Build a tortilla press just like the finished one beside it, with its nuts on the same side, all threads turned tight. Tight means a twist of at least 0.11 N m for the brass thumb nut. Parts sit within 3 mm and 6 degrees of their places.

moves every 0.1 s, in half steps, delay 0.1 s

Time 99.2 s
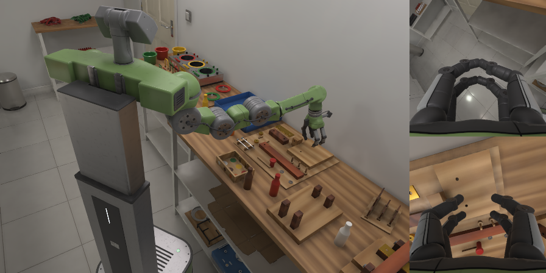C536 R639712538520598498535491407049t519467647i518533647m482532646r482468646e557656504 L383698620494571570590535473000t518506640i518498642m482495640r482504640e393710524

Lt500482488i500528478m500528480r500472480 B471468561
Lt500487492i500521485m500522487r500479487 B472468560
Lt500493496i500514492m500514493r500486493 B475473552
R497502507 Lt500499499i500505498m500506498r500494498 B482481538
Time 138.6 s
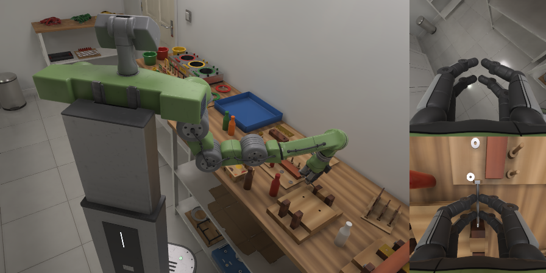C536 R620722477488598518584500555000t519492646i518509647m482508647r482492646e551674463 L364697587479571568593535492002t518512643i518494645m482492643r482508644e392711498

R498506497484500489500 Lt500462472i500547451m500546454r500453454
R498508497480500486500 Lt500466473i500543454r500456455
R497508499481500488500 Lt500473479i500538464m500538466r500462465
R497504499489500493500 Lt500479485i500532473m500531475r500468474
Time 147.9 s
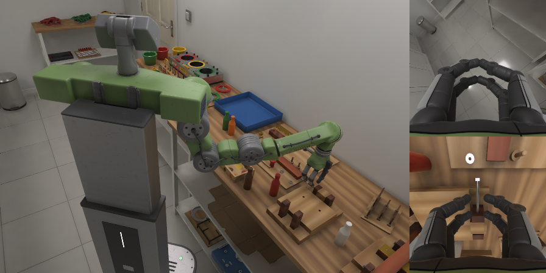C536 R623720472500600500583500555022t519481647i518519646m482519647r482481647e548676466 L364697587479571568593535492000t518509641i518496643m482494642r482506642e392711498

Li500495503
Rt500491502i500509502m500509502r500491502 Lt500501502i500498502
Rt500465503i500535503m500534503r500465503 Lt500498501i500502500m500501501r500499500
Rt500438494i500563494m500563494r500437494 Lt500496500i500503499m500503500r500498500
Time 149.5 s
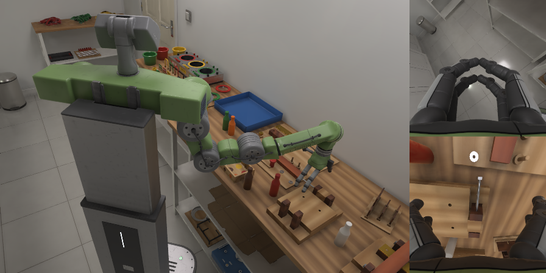C536 R623718472500600499570501572126t519404631i518597632m482597633r482404633e549673466 L364697587479571568593535492000t518509646i518495646m482493645r482507645e392711498

R509490495499434498500t500510506i500486509m500485509r500516509
R508494493497432499500t500501501i500499500m500498500r500501500 Lm500503499
R509494495497432499500t500508505i500488507m500487507r500513507
R509494495497432499500t500496498i500505496m500506496r500493495
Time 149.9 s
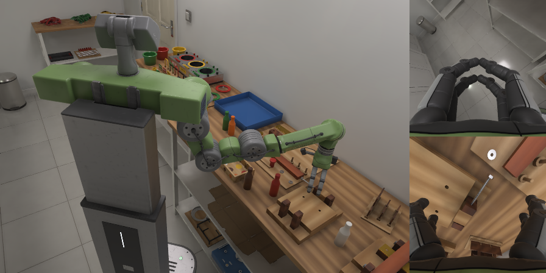C536 R626717471501600498527502596126t519409634i518591636m482589636r482411637e550670466 L364697587479571568593535492000t518509646i518495646m482493645r482507645e392711498

R509496495496432500500i500504497e508500502
R508496493496430500500r500492495e505508501 Le501498497
R509498495496432500500e507504500
R509500495497434502500e507498500
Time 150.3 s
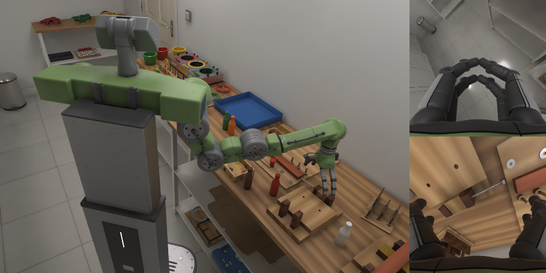C536 R628717470502600496476505597126t519406632i518594634m482594634r482406633e552670466 L364697588479571568593535492000t518509646i518495646m482493645r482507645e392711497

R506502494498442501500e504498500 Lt500498499
R504502495497456499500e502500499
R501502497497474499500
hold
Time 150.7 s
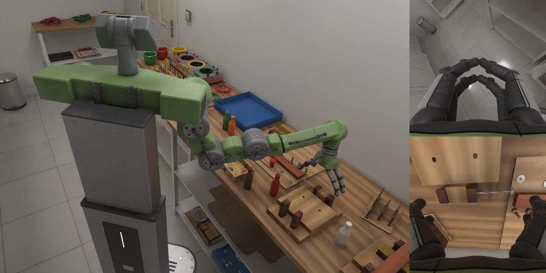C536 R630718469503600494445506584126t519405632i518594634m482595633r482406633e552670466 L364697587479571568593535492000t518509645i518495646m482493645r482507645e392711497

hold
hold
Lm500504499
Lr500496499
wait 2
R500512496503500501500t500499499i500502499m500502499r500498499
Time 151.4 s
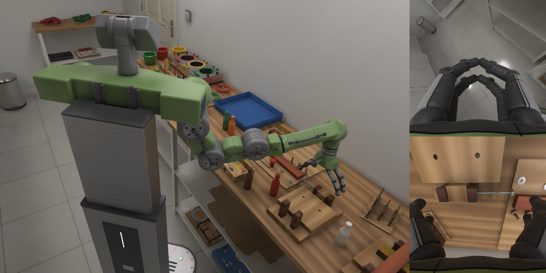C536 R630718469503600494445506583126t519405632i518594634m482595633r482406633e552670466 L364697587479571568593535492000t518509645i518495646m482493646r482506646e392711497

R501528495
R501534495
R500530496 Li500504499
R498526497500502500500
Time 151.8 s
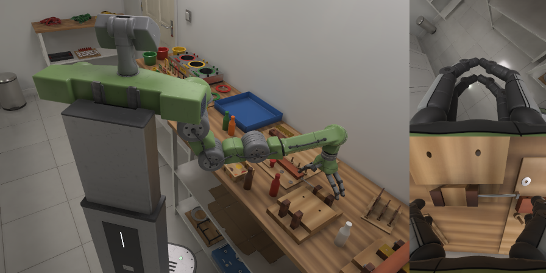C536 R630726469502600495445505583126t519404631i518596632m482597632r482404632e553673466 L364697587479571568593535492000t518509646i518495646m482493646r482506646e392711497

R496520498t500503502i500497501m500497501r500503501
Rt500502501r500503502 Lt500497499
R499498498t500505503i500493504m500493504r500507505
R500492496t500503503i500497502m500497502r500504503
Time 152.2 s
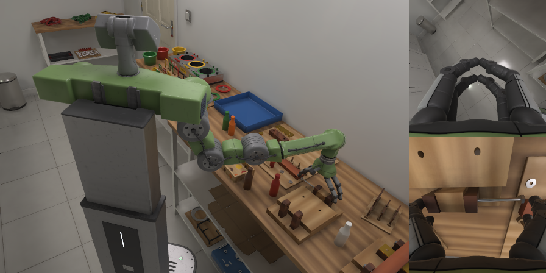C536 R630727469502600495446505584126t519407633i518592634m482593634r482407635e553675466 L364697587479571568593535492000t518508646i518496647m482493646r482506646e392711497

R500492493i500495504m500495504r500504503
R502492492499500498500t500502503i500495504m500495504r500504503
R503492493t500504503i500495504m500495504r500507504
R500492493t500505504i500499500m500494504r500506504
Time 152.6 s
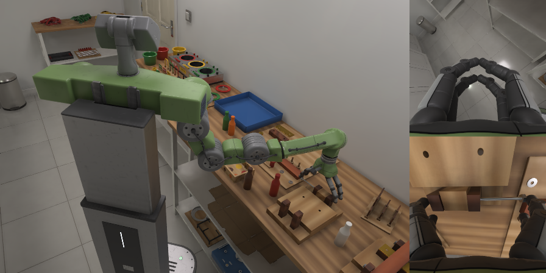C536 R631726468503600495446506584126t519411637i518589638m482587639r482413639e553674465 L364697587479571568593535492000t518508646i518496647m482493646r482506646e392711497

R500494493t500505504m500494504r500506504 Lt500498499
R502494492t500504503i500501499m500494504r500504503
R502492492t500505503m500495503r500505503 Li500503498
R500494493t500505503m500495503r500506503
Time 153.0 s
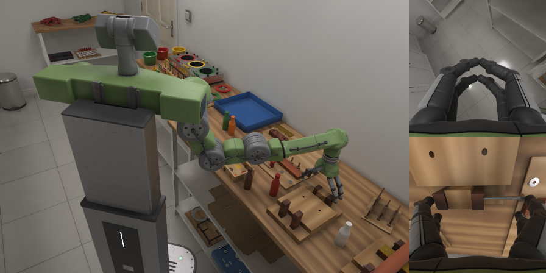C536 R632725466503600495446506584126t519416641i518589637m482581643r482419643e554673465 L364697587479571568593535492000t518509646i518496647m482493646r482506646e392711497

R501494495499500498500t500507504m500494503r500506503
R503494493t500503502m500495503r500505503
R502494492t500505503m500495502r500504502 Lr500497499
R502494492t500508502m500495501r500504501
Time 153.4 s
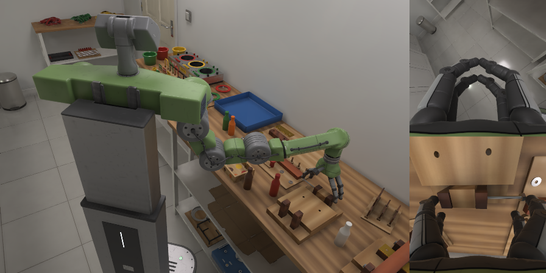C536 R633724465503600494446507584126t519423645i518590637m482574646r482426646e554673464 L363697588479571568593535492000t518508645i518495646m482493646r482507646e392711497

R502496492499500498500t500510502m500495500r500504500
R502496492m500495500r500506500
R500498493m500495500r500505500
R500498493t500501500m500495500r500506500
